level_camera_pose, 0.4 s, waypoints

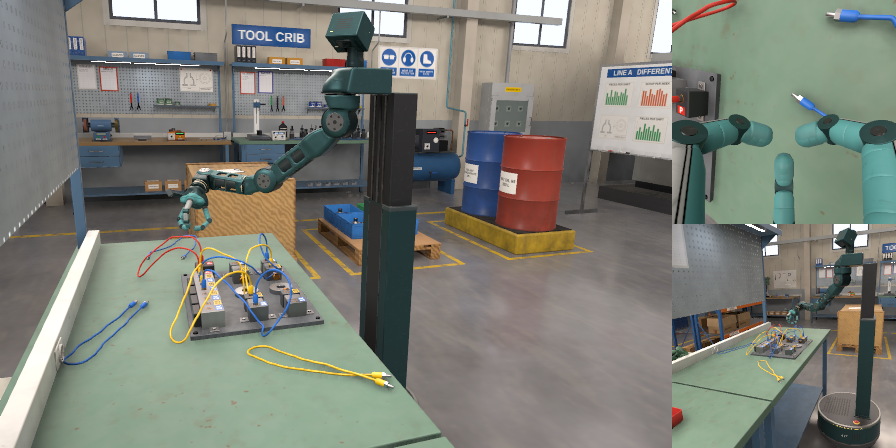R -506 464 1749, -5 84 -54, 7 55 83, 24, tips 0 -20 136, 17 10 136, -17 10 136. Base. Camera 1414, 1 24 97, 100 -2 0
R373616687495584446507555583024t500500500i500500500m500500500 B500500500

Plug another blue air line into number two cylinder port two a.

R373632686495584446507554584024i499500499m501500500
